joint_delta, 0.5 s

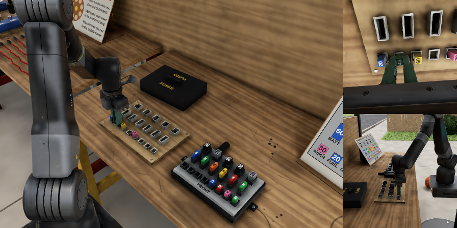R joints -44 38 98 0 44 45, 422 262 41, 0 0 -100, -1 -100 0, 11. Torso joints 449. Base. Camera -56 -493 795, 55 54 -64, 70 -72 -1

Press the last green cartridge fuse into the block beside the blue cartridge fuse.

R505471496500533495489 B500500500
